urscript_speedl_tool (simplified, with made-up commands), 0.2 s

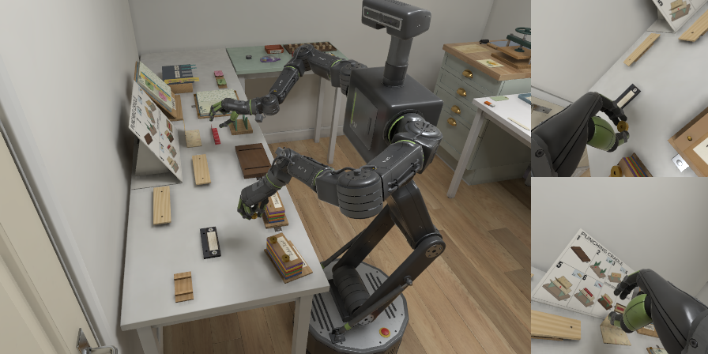R -186 745 1373, -67 74 6, -74 -67 7, 31, tips 15 24 124, 23 70 125, 6 70 125, -10 40 66, -21 40 59. L -29 810 902, 1 100 -2, 100 -1 6, 16, tips 15 -31 124, 24 -62 126, 6 -62 125, -10 -42 58, -22 -41 52. Base. Camera 927, 0 60 80, 100 -1 0

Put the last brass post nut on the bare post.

right: speedl(in_tool([-0.003, 0.000, 0.002, 0.00, 0.00, 0.00]), a=5)
right: rq_move(174)
right: set_thumb([0.000, 0.000, 0.000])
right: set_index([0.000, 0.000, 0.000])
right: set_middle([0.000, 0.000, 0.000])
right: set_ring([0.000, 0.000, 0.000])
right: set_little([0.000, 0.000, 0.000])
left: speedl(in_tool([0.192, 0.134, 0.005, 0.03, 0.01, -1.04]), a=5)
left: rq_move(254)
left: set_thumb([0.000, 0.000, 0.000])
left: set_index([0.000, 0.000, 0.000])
left: set_middle([0.000, 0.000, 0.000])
left: set_ring([0.000, 0.000, 0.000])
left: set_little([0.000, 0.000, 0.000])
set_base([0.000, 0.000, 0.00])
